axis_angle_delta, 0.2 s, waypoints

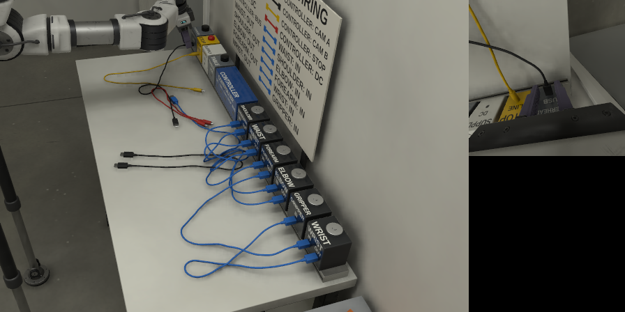R 786 354 857, 24 1 -97, -1 100 1, 30. Base. Camera 383 -1231 1696, 28 72 -64, 95 -32 6

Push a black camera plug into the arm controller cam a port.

position: -1.8 -1.1 2.2; rotation: 0.00 0.00 -1.00 1.5
